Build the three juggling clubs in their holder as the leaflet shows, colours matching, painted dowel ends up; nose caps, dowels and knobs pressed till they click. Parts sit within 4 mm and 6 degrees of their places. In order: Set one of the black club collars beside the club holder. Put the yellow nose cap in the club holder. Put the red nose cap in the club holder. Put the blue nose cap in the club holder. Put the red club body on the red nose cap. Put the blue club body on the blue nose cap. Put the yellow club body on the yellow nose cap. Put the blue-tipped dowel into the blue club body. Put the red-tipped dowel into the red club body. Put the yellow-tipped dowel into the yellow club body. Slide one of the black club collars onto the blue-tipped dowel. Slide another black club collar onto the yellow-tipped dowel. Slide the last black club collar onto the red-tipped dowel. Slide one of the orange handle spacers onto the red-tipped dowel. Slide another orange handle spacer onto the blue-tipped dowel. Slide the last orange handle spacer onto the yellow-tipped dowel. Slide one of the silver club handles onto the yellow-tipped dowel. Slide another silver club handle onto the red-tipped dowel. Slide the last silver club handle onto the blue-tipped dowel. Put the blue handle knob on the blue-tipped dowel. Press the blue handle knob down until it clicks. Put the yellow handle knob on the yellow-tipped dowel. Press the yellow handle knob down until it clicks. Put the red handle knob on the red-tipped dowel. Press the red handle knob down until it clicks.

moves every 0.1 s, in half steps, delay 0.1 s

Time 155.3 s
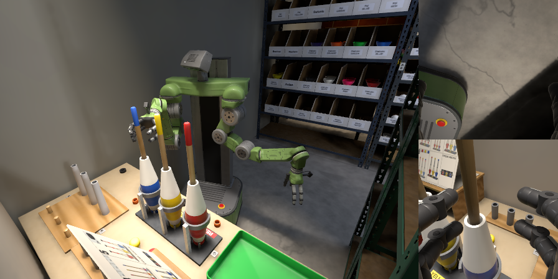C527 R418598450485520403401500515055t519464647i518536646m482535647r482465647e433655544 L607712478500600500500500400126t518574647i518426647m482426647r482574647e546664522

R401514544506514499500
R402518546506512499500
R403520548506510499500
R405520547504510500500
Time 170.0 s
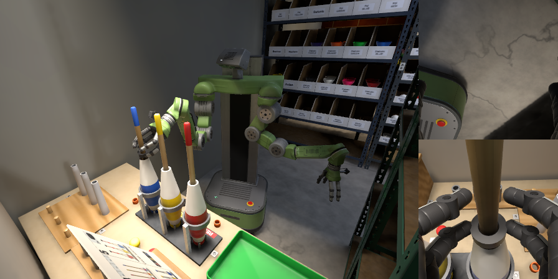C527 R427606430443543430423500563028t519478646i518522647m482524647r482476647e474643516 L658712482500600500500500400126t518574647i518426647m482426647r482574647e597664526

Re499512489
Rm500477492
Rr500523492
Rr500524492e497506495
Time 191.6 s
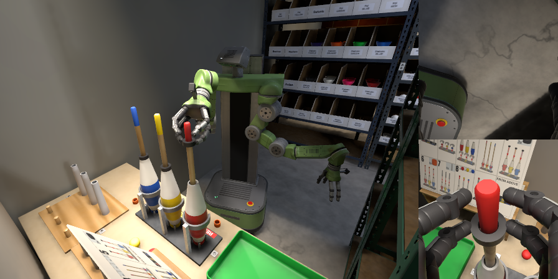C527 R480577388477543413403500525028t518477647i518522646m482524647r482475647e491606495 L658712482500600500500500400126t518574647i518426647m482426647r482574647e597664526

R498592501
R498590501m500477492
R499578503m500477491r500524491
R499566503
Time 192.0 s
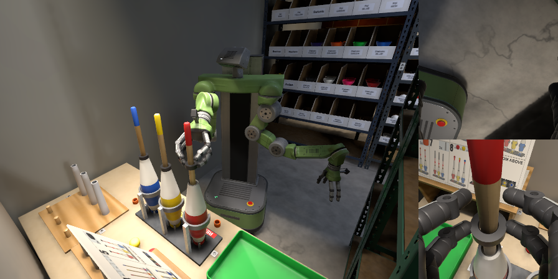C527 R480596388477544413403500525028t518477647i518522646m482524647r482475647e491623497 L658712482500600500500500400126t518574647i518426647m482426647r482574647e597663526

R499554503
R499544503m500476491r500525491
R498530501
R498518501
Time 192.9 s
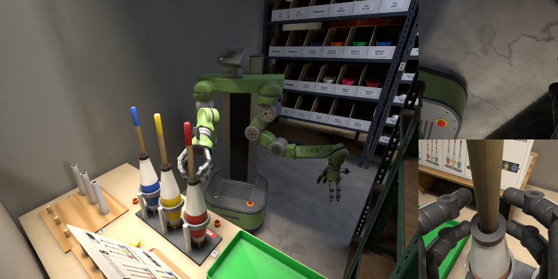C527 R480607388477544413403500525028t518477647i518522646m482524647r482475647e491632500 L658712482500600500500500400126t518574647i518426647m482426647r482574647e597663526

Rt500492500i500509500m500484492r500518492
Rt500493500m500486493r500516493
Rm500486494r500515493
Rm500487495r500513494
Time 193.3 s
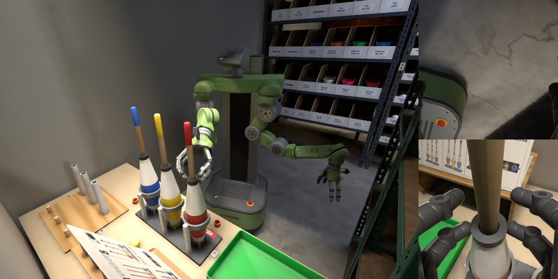C527 R480607388477544413403500525045t518470647i518530646m482525645r482476645e491632499 L658712482500600500500500400126t518574647i518426647m482426647r482574647e597663526

Rm500488496r500512495
Rt500498500i500503501m500491497r500509497
Rm500492498r500508498
Rt500498500i500502500m500494498r500506498
Rm500495499r500505499
Rm500496500r500503499
Rm500498500r500502499
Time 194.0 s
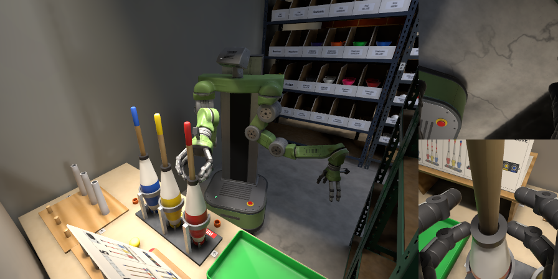C527 R480607388477544413403500525050t518467647i518533647m482526645r482475645e491632499 L658712482500600500500500400126t518574647i518426647m482426647r482574647e597663526

R504496522m500499500r500501500
R512496556m500500501r500499500
R512498583m500504501r500496501
R500504596502498499500m500507501r500493502
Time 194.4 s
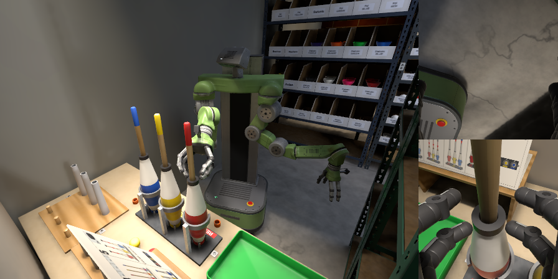C527 R482607396477543413403500525050t518467647i518533646m482526646r482475645e492637505 L658712482500600500500500400126t518574647i518426647m482426647r482574647e597663526

R480514596t500502500i500498500m500504501r500495502
R458524592504498498500
R445532587504496500500
R438534582504496500500
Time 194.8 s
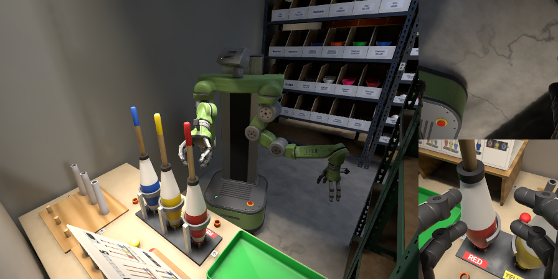C527 R476611416479544413403500523047t518469647i518532646m482531647r482469647e487647517 L658712482500600500500500400126t518574647i518426647m482426647r482574647e597663526

R433536577504496498500e461542548 Le500498500
R429538577504496498500
R427540574504496500500
R423540569504496500500
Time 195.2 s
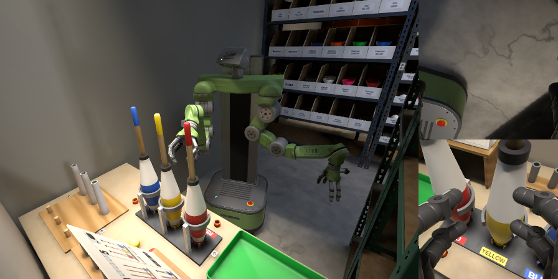C527 R462619432483546413402500520046t518469647i518531646m482531647r482469647e479657529 L658712482499600500500500400126t518574647i518426647m482426647r482574647e597663526

R420542564
R417544558502496499500
R416546550504494498500
R412548543504494500500
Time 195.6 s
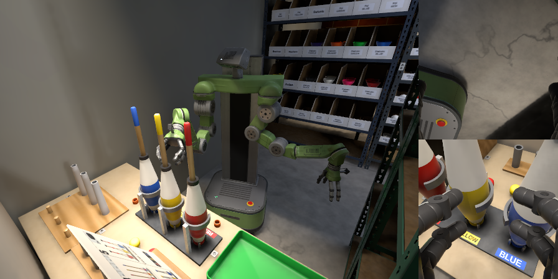C527 R445629445486547413401500516046t518469647i518531646m482531647r482469647e472663541 L658712482499600500500500400126t518574647i518426647m482426647r482574647e597663526

R412550534504496500500
R413554527504496500500
R414558520504500500500
R417564512506506499500
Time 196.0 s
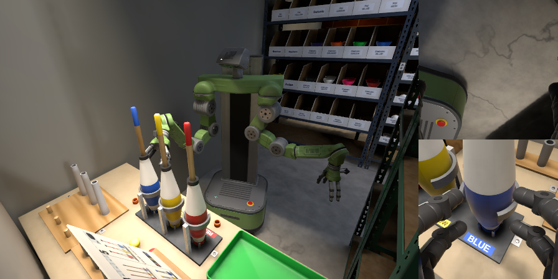C527 R426640452489550414401500513046t518469647i518531646m482531647r482469647e466666546 L658712482500600500500500400126t518574647i518426647m482426647r482574647e597663526

R422570505504510500500
R428576499500516500500
R437578495496518502500
R444582490493518504500
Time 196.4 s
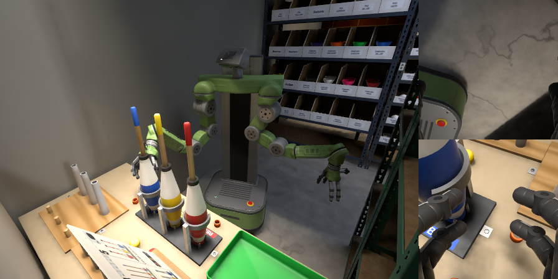C527 R409656453483552416402501521046t518469647i518531646m482531647r482469647e465671548 L658712482500600500500500400126t518574647i518426647m482426647r482574647e597663526

R452578488488518503500
R463564489487516504500
R477542494491510504500
R490518498
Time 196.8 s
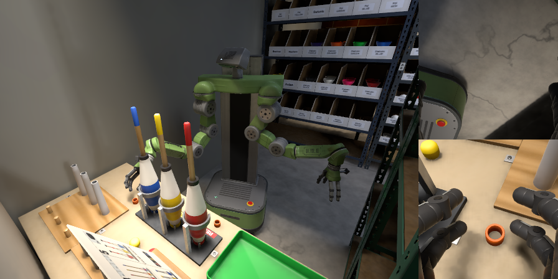C527 R399672450472545415405501531046t518469647i518531646m482531647r482469647e467677550 L658712482500600500500500400126t518574647i518426647m482426647r482574647e597663526

R498502501498502501500
R501498502498502501500
hold
hold
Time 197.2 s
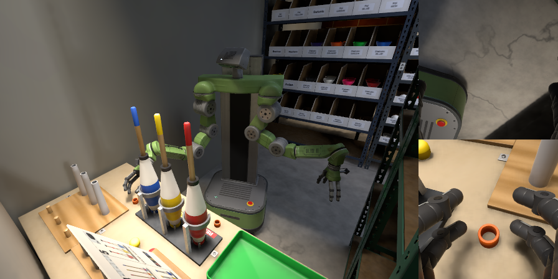C527 R398673450471544415405500533046t518469647i518531646m482531647r482469647e468677551 L658712482500600500500500400126t518574647i518426647m482426647r482574647e597663526

hold
hold
R502498499
hold
hold
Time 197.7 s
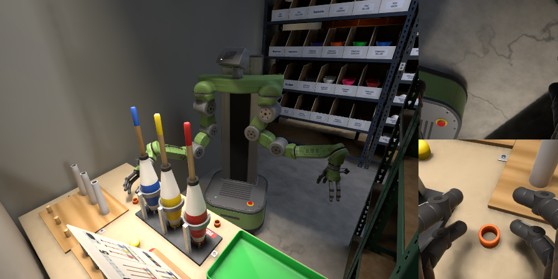C527 R399673449471544415405500533046t518469647i518531646m482531647r482469647e468677551 L658712482500600500500500400126t518574647i518426647m482426647r482574647e597663526

hold
R500524496t500502500i500498500m500498500r500503500
R498548492t500506499i500493499m500492499r500508499
R496546493t500504500i500496500m500496500r500504500
R498532496t500504499i500496499m500495499r500505499
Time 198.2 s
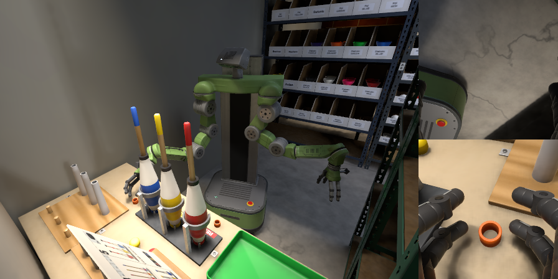C527 R398679448471544415405500533039t518473646i518528646m482527646r482473646e469679551 L658712482500600500500500400126t518574647i518426647m482426647r482574647e597663526

R499518498t500501500i500499500m500499500r500502500
R500506500t500505500i500496500m500495500r500505500
Ri500497501
Rt500504500i500496500m500496500r500504500
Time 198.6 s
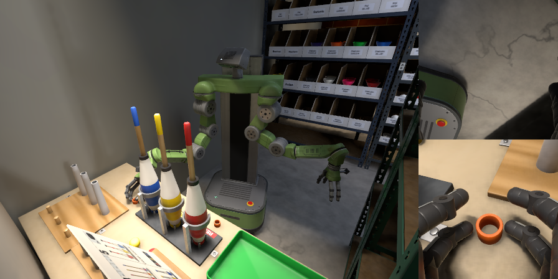C527 R398683448471544415405500533032t518477646i518525646m482523646r482477646e469679551 L658712482500600500500500400126t518574647i518426647m482426647r482574647e597663526

Rt500504500i500496500m500496500r500504500
Ri500495500
Rt500500501i500499500m500499500r500501500
Rt500502499i500497499m500495498r500505498
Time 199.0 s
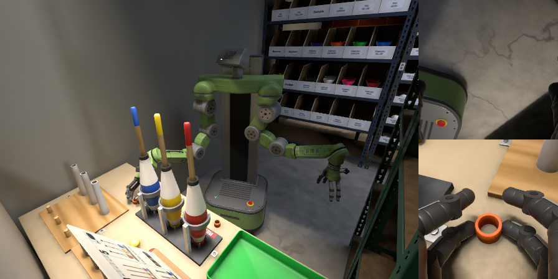C527 R398683448471544415405500533023t518481646i518520646m482521647r482479647e469679551 L658712482500600500500500400126t518574647i518426647m482426647r482574647e597663526

R501496502t500505498i500492497m500489496r500511496
R501474502t500510496i500486495m500483494r500517494
R503450501498500501500t500512495i500482493m500478491r500522491
R511424504498498501500i500487494
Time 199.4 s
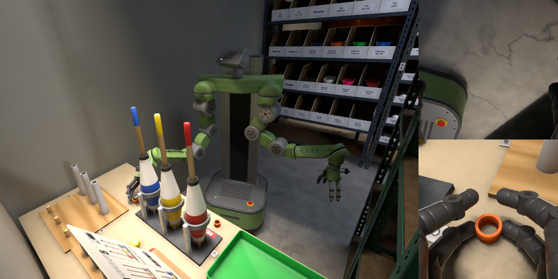C527 R398679448471544415406500533006t518488644i518510643m482520646r482481646e468678551 L658712482500600500500500400126t518574647i518426647m482426647r482574647e597663526

R523410506500494500500t500492504i500511505m500499501r500501501
R536404509500490500500m500498501
R546406511500490500500
R553408512500490500500i500505502r500503500
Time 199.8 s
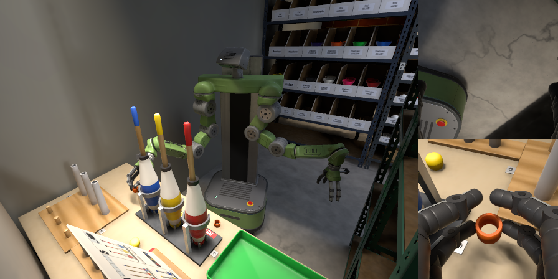C527 R404660449475543414404500528016t518484646i518515646m482521648r482480647e467673549 L658712482500600500500500400126t518574647i518426647m482426647r482574647e597663526

R557410512500490500500m500496499
R560412509m500495499r500504499
R559412502r500505499
R561412497m500495498r500505498
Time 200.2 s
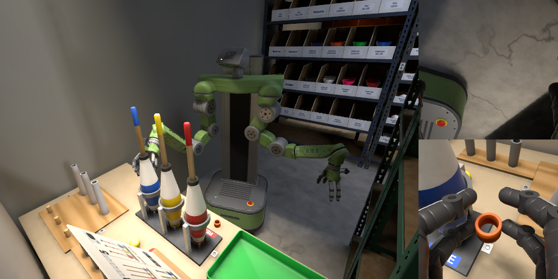C527 R417641451478543412403499524020t518482647i518518647m482520648r482480648e467666546 L658712482500600500500500400126t518574647i518426647m482426647r482574647e597663526

R561414492m500495498
R564416484500502500500m500494498r500506498
R564420475m500494498
R563420469m500493498r500506498
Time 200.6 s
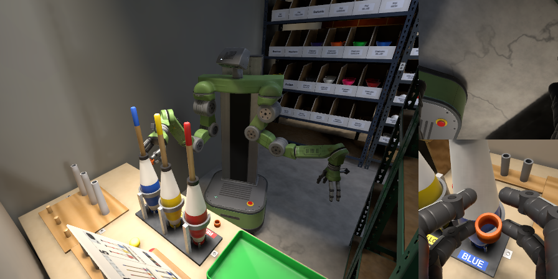C527 R431622448478543413403499525020t518482647i518518647m482520647r482480647e469657539 L658712482500600500500500400126t518574647i518426647m482426647r482574647e597663526

R563422465r500507498
R563426460500498500500
R562426458m500492497
R559424456499498498500r500508498
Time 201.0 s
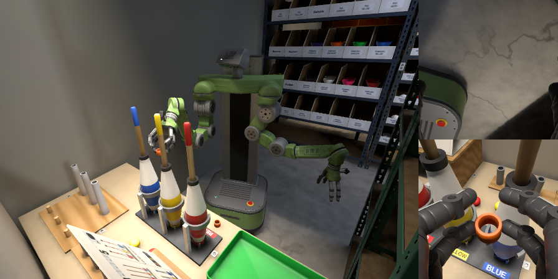C527 R444606439478544413403499524020t518482647i518518647m482520647r482480647e472644528 L658712482500600500500500400126t518574647i518426647m482426647r482574647e597663526

R556424455
R555424453m500492497r500508497
R554426451498500501500r500509497
R553424449m500491497
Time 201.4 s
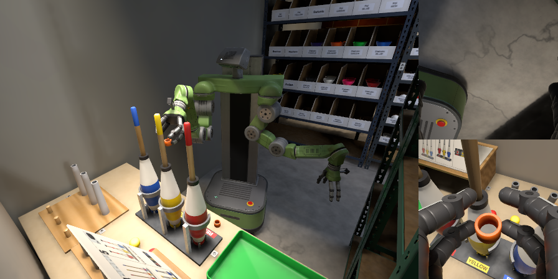C527 R457590428479544413403500524020t518482647i518518647m482520647r482480647e478628517 L658712482500600500500500400126t518574647i518426647m482426647r482574647e597663526

R551424449r500509497
R548424448e529438428 Le500498500
R548426443498502501500m500490497r500510497
R547428441
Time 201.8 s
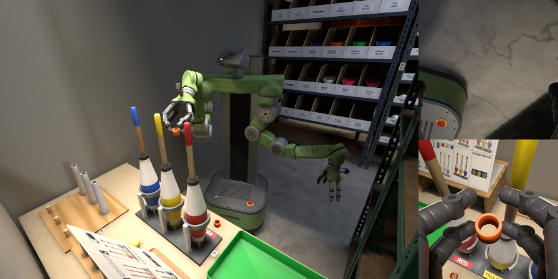C527 R468573416478544413403500524020t518482647i518518647m482520647r482480647e485612504 L658712482500600500500500400126t518574647i518426647m482426647r482574647e597663526

R546428444
R542430446m500489497
R539436448r500511497
R532448456
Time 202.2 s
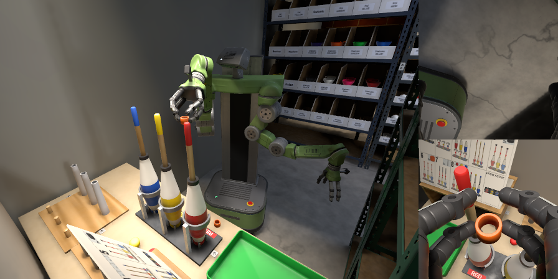C527 R478558404477545414403499525020t518482647i518518647m482520647r482480647e491593499 L658712482500600500500500400126t518574647i518426647m482426647r482574647e597663526

R523462469
R510480484m500488497
hold
Rm500488496r500512496
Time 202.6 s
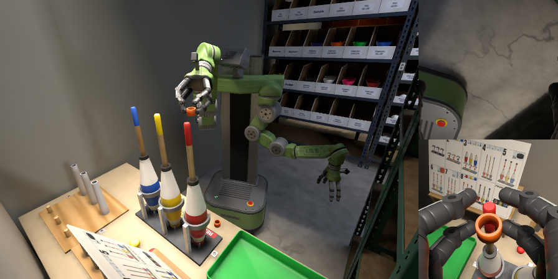C527 R483552398477544413403499525020t518482647i518518647m482520647r482481647e493586498 L658712482500600500500500400126t518574647i518426647m482426647r482574647e597663526

R496498502m500487496
hold
R499498503m500487495r500513496
R497500499
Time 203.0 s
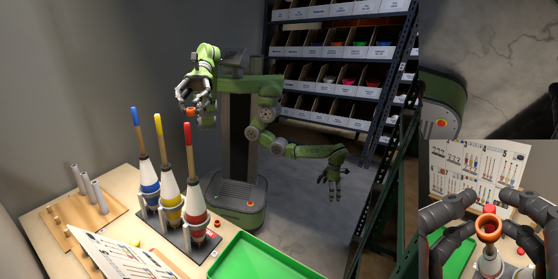C527 R483552397477544413403499525020t518482647i518518647m482519647r482481647e493586498 L658712482500600500500500400126t518574647i518426647m482426647r482574647e597663526

R492500484
R489500468m500487495
R487500464r500514495
R490500470m500486495
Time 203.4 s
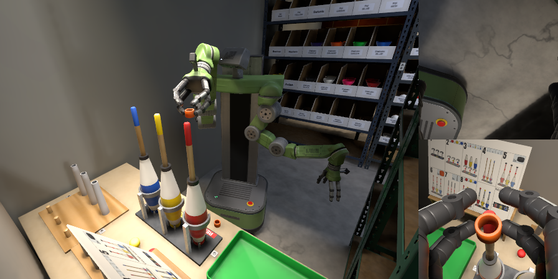C527 R481552392477544413403499525020t518482647i518518647m482519647r482480647e492582497 L658712482500600500500500400126t518574647i518426647m482426647r482574647e597663526

R492500479
R495502489
R496506495r500515495
R496510502
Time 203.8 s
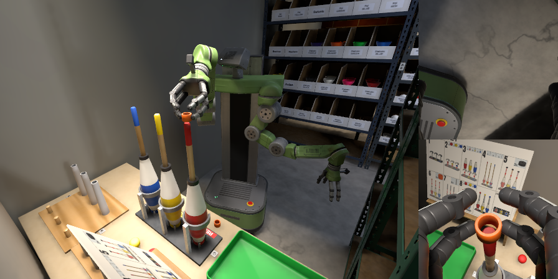C527 R480553388477544413403499525020t518482647i518518647m482519647r482481647e491581496 L658712482500600500500500400126t518574647i518426647m482426647r482574647e597663526

R497514504
R499520503
R499532503m500485495
R499550503m500485494r500516494
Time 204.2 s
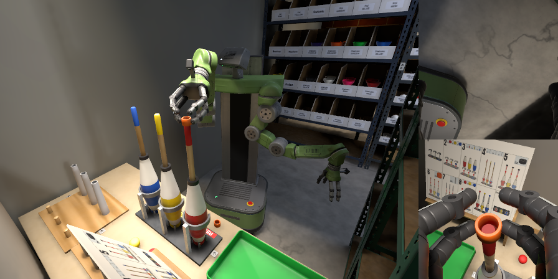C527 R480557388477544413403499525020t518482647i518518647m482519647r482481647e491587495 L658712482500600500500500400126t518574647i518426647m482426647r482574647e597663526

R498572501
R498590501
R499600503
R499602503m500484494r500517494
